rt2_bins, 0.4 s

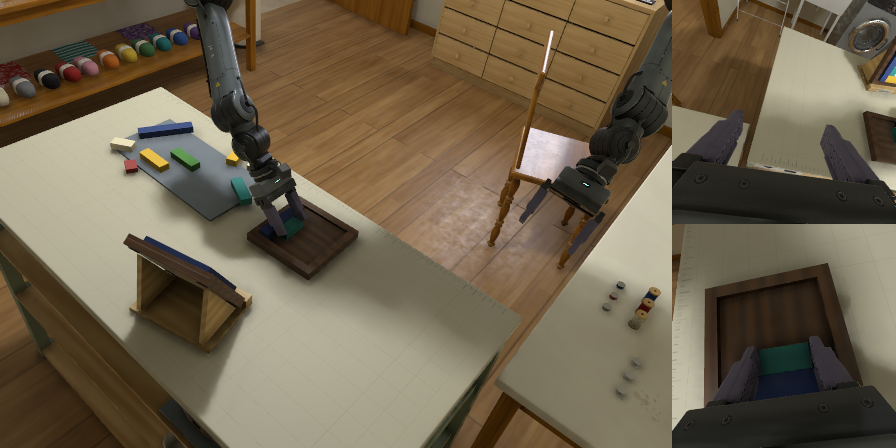R 348 -129 44, 21 57 -79, 94 -35 0, 61. L 387 403 252, 68 -36 -64, -36 -92 13, 94. Base. Camera 1255 179 939, -72 -16 -68, -30 95 10

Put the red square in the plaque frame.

0 128 128 131 128 128 128 56 128 128 128 128 128 128 0 128 128 128
